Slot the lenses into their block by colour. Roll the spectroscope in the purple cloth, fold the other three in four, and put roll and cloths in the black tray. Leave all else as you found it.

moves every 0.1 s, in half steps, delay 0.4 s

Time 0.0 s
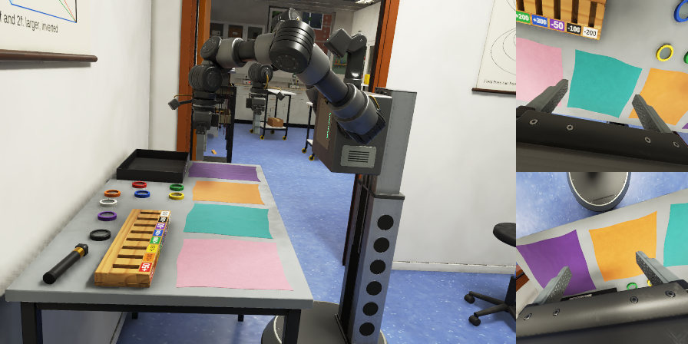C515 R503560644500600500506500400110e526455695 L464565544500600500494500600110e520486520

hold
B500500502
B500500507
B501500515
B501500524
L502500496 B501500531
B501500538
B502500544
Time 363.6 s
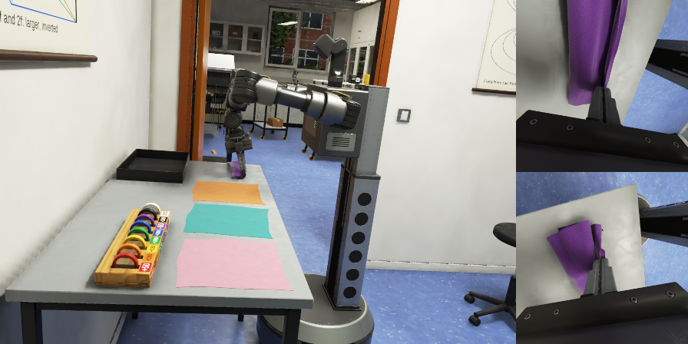C515 R490607716526597501596474504002e479518772 L493607680528596501596472504002e492517625

R481498498500500489500e501490477 L479500498500500489500
R481500498500500489500e501494477 L479500498500500489500
R485500500501500492500 L483502499501500492500
R489500500501500494500 L487500501501500494500
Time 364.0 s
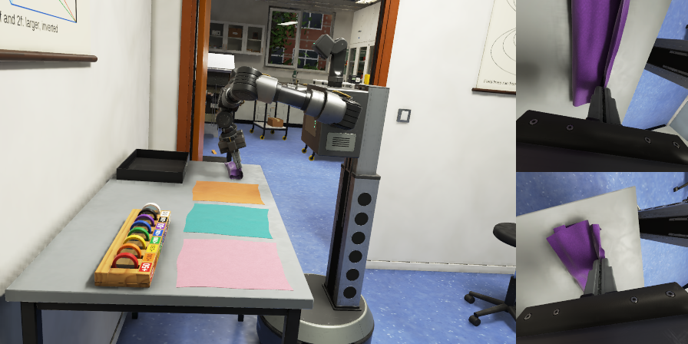C515 R486606716537593501593463504002e479517770 L489606680537593501593463504002e492515629

R494500499
hold
hold
hold
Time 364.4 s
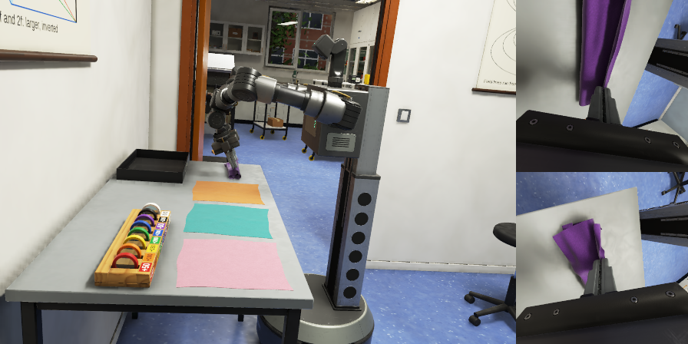C515 R482606716544590502590456504002e480516765 L484606679544590502589456504002e491516634

hold
hold
L500502500
hold
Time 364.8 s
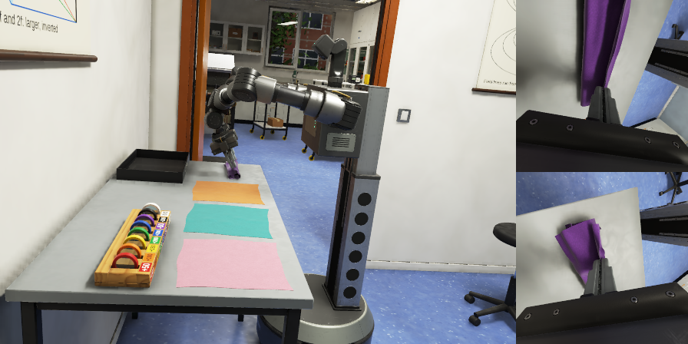C515 R482606716545589502589455504002e480516764 L484606679546589501589454504002e491516636

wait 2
L502500501
Le503486503
Le505476509
R500498500501500498500 L498498499
R496498500 L496500500501500498500
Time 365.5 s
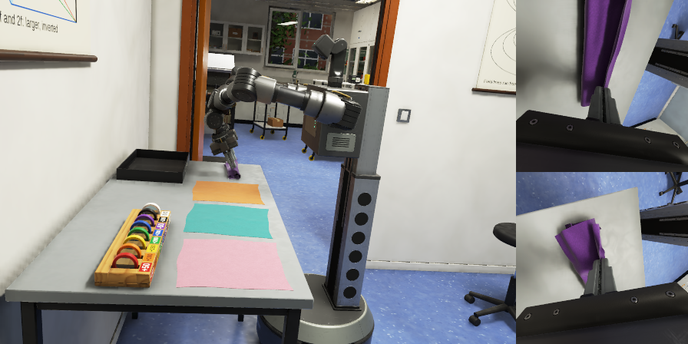C515 R482606716545589502589455504002e480516764 L484606679546589501589454504002e491517636

R490500498501500498500 L489500500
R486500498500500496500 L486500498501500498500
R483500499 L486500498502500496500
R483500499500500496500 L485500500
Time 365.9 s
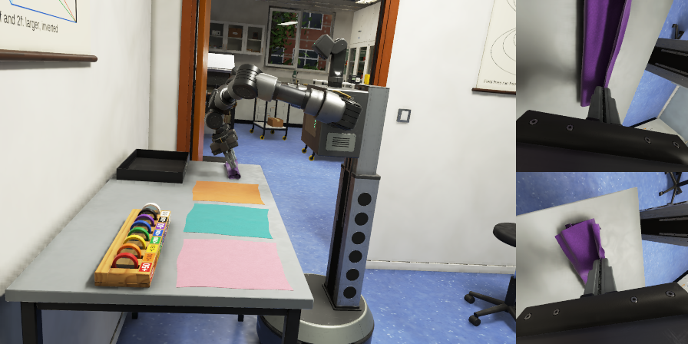C515 R482606716545589502589455504002e480516764 L484606679546589501589454504002e492513637

R483500499 L485502500500500496500
R483500499502500496500 L484504497500500496500
R485502500502500496500 L485508500500500496500
R485504500502500496500 L487508499500500496500
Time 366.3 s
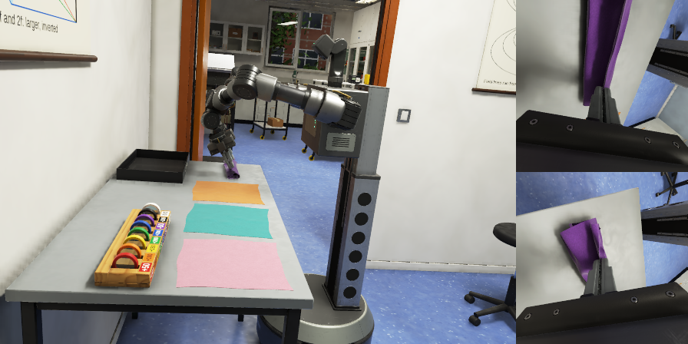C515 R479606716548588502588452504002e480516761 L481606679548588502588452504002e492514639

R486506498500500496500 L487510499
R486508498 L489510500501500498500
R487508499501500498500 L491510501501500498500
R489506500501500498500 L494510499501500498500
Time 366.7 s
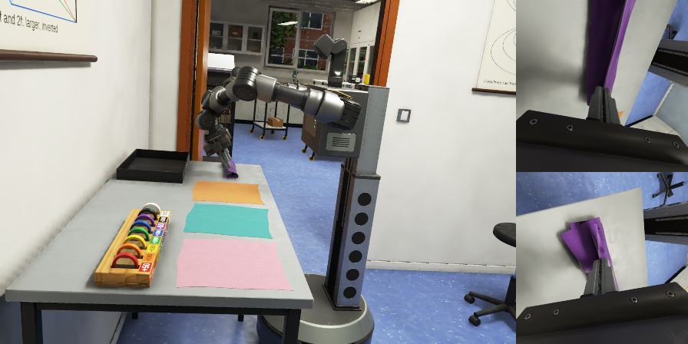C515 R475606715550586502586450504002e480517756 L477607679550586502586450503002e492516645

R494504499 L498508499e502502510
Le501498503
hold
R500500500 L500500500
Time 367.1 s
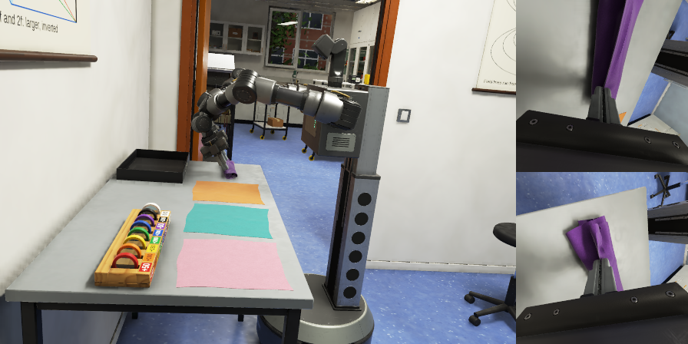C515 R472607715553585503585447503002e480519751 L475609679552585502585448503002e492519649

hold
R500500500501500498510 L500500500500500500510
R500500500501500498507 L500500500498500499507
hold
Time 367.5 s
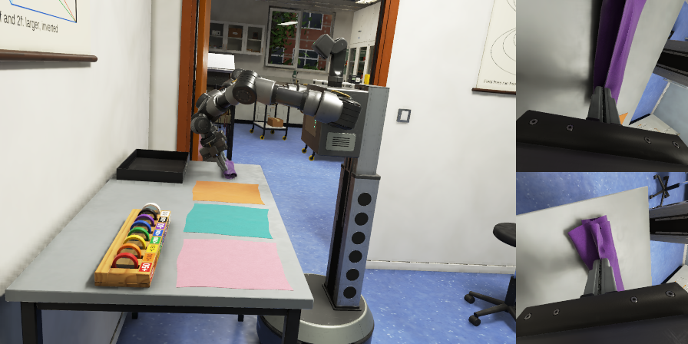C515 R471608715553585503585447503002e480519749 L475610679553585502585447503002e492519649

hold
R500500500500500500508 L500500500500500500507
R500500500
hold
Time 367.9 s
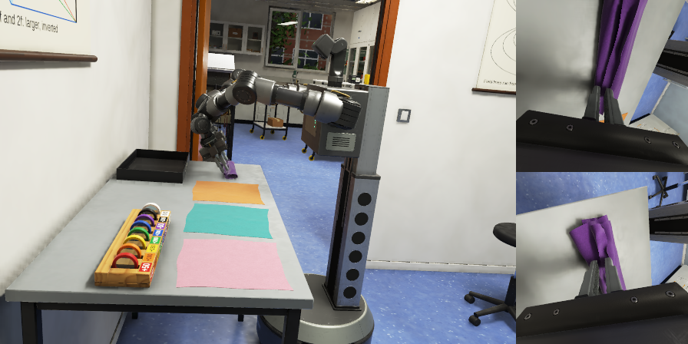C515 R471608715554584503584446503012e480519748 L475610679553585502585447503008e492519650

hold
hold
hold
hold
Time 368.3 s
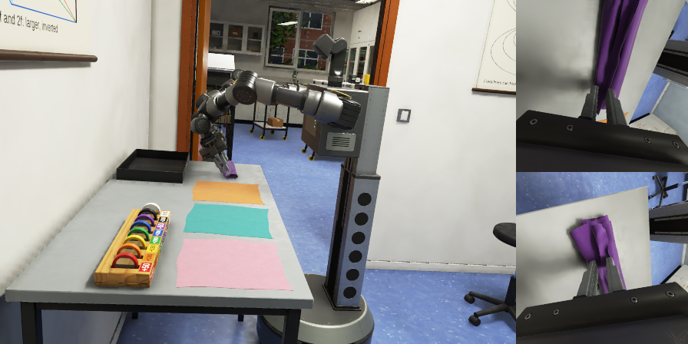C515 R471608715554584503584446503016e480519748 L475610679553585502585447504015e492519650

hold
R496500500498500506500 L496498500500500504500
R491500501497500512500 L491498501500500511500
R487498499497500516500 L487496501500498515500
R486498498498500519500 L483496499501500518500
R481498498500500520500 L481498498500500520500
R479500498498500519500 L481500498500500522500
R478500500498500521500 L481500498500500522500
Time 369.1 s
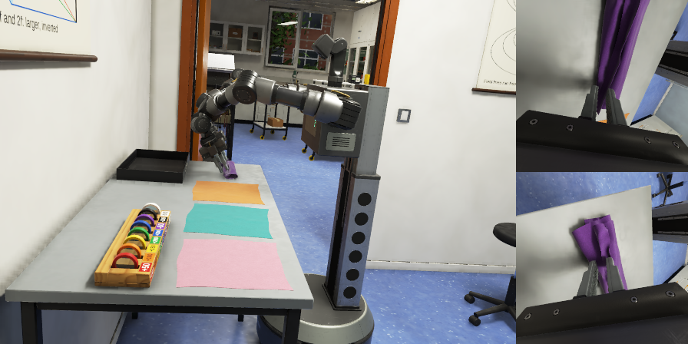C515 R470608715550587502586450504016e480519751 L474610679550587502587450504015e492518649

R478500500498500521500 L481500498498500521500
R478496500498500519500 L481496498498500519500e505478483
R482490501500500520500 L484488497500500520500
R486482503500500522500 L487478495500500522500
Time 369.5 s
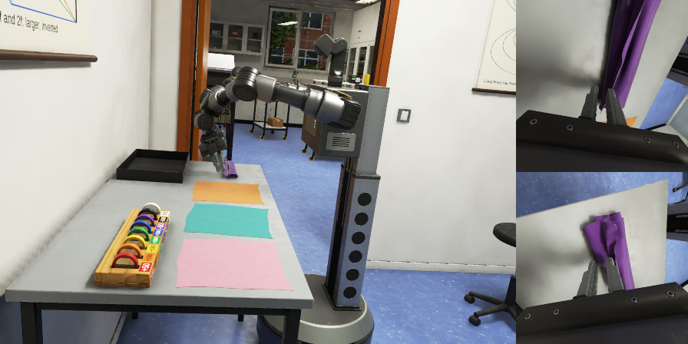C515 R466608715537593501593463504016e480516756 L470610679537593502593463504015e492515643

R491474505498500521500 L492470494498500519500
R495470507499500517500 L494468493499500517500
R498472510500500515504 L499470491500500515505
R502474512499500513500e510470524 L503470488500500511500
